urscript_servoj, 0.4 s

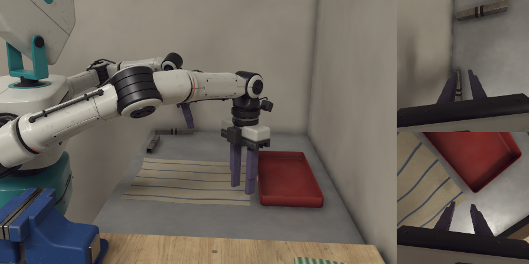R joints 115 12 -124 56 -53 83 7, 588 -134 57, 0 0 -100, 46 -89 -1, 44. L joints 98 65 -87 97 -109 96 26, 528 448 61, 28 31 -91, -2 -94 -33, 32. Torso joints 253. Base. Camera 334 -1080 505, 14 94 -30, 99 -15 0
servoj([2.0153, 0.2087, -2.1591, 0.9730, -0.9309, 1.4553, 0.1152]) # right
rq_move(168) # right
servoj([1.7163, 1.1291, -1.5107, 1.6994, -1.9098, 1.6730, 0.4464]) # left
rq_move(192) # left
set_torso([0.253])
set_base([0.000, 0.000, 0.0000])

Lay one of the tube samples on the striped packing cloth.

servoj([2.0165, 0.2094, -2.1593, 0.9753, -0.9312, 1.4542, 0.1152]) # right
servoj([1.7065, 1.2893, -1.4885, 1.8842, -1.9275, 1.6303, 0.4876]) # left
set_base([0.000, 0.000, 0.0001])
